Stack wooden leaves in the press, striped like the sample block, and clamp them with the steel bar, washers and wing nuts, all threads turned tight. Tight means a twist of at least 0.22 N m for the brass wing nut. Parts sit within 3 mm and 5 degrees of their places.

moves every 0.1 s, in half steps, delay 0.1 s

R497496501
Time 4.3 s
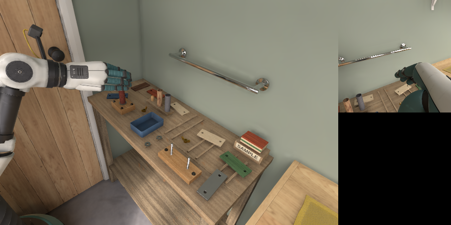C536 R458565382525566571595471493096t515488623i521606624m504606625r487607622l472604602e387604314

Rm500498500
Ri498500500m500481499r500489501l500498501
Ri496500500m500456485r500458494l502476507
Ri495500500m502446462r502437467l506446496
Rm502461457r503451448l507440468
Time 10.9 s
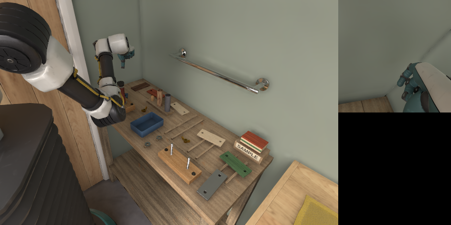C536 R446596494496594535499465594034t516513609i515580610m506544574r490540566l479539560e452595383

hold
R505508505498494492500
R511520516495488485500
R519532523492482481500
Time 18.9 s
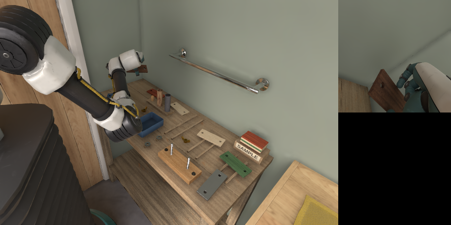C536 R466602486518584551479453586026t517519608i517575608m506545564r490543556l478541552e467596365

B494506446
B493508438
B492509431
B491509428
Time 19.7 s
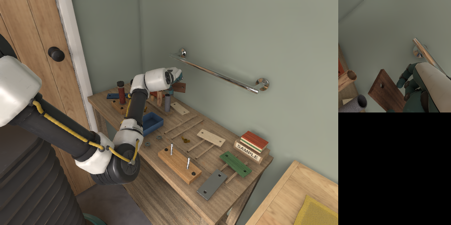C536 R514602436536584541513452587026t517519608i517575608m506545564r490543556l478541552e469596324

B495505455
B496504467
B497502482
hold
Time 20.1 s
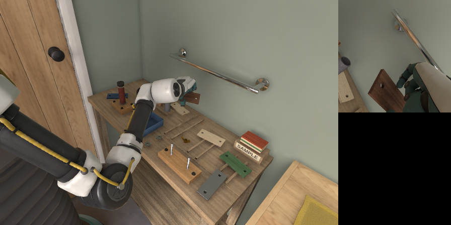C536 R523602420540584537522452585026t517519608i517575608m506545564r490543556l478541552e467596313

hold
hold
hold
hold
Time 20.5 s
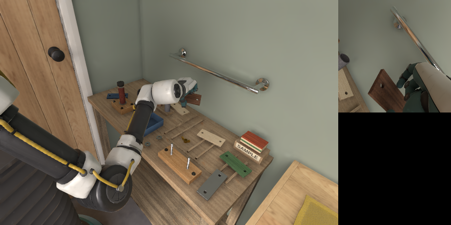C536 R523602420540584536522453585026t517519608i517575608m506545564r490543556l478541552e467596313

hold
hold
hold
R493498477493508501500
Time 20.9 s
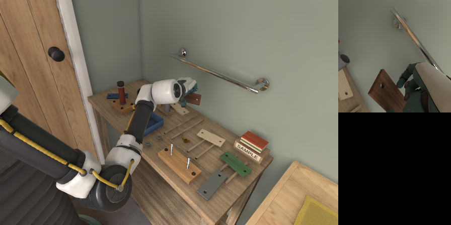C536 R523602420540584537522452585026t517519608i517575608m506545564r490543556l478541552e467596313

R488502451486516502500
R486504434480522502500
R485508427476524503500
R485510421477526505500
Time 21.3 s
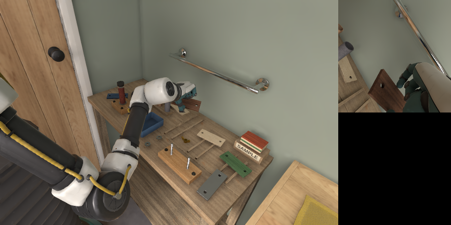C536 R521604407542589519535465587026t517519608i517575608m506545564r490543556l478541552e466596307

R485512421477528505500
R486514419476528503500
R486514419476528503500
R486516419477528505500
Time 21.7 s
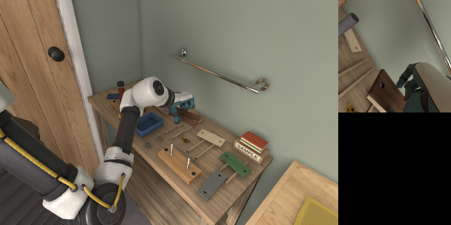C536 R518607389541591496553479582026t517519608i517575608m506545564r490543556l478541552e465596299

R486520419477528505500
R484528420477528505500
R485532424479528503500
R486534437481524503500
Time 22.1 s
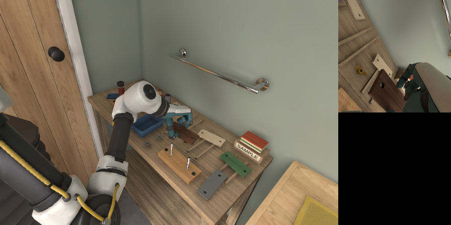C536 R516613371535590474569493572026t517519608i517575608m506545564r490543556l478541552e463597293

R490530453486518502500
R493518474491510502500
hold
R499498501
